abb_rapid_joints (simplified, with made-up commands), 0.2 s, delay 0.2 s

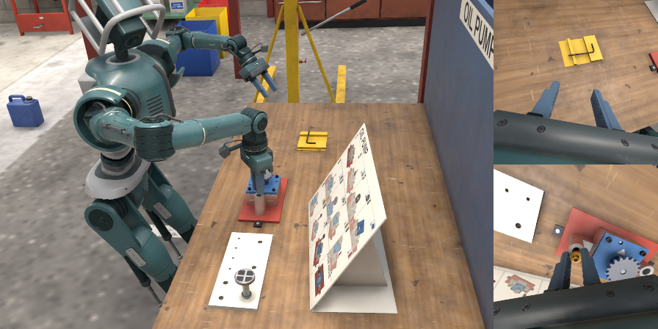R joints 107 46 -113 106 -81 77 -158, 451 -205 960, 0 0 -100, -57 82 0, 17. L joints 107 99 -104 129 -95 53 6, 413 346 1019, 58 -28 -76, -43 -90 -1, 51. Torso joints 399. Base. Camera 679 -1374 1743, -18 84 -51, 98 17 -8
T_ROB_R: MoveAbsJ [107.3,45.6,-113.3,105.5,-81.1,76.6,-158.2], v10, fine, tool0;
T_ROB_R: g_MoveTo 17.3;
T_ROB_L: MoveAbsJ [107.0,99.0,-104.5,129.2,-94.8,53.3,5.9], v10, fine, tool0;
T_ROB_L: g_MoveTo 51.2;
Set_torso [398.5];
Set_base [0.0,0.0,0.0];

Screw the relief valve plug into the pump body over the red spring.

T_ROB_R: MoveAbsJ [106.4,45.4,-113.6,105.7,-82.0,75.6,-157.7], v30, fine, tool0;
T_ROB_R: g_MoveTo 0.0;
Set_base [0.2,0.1,0.0];
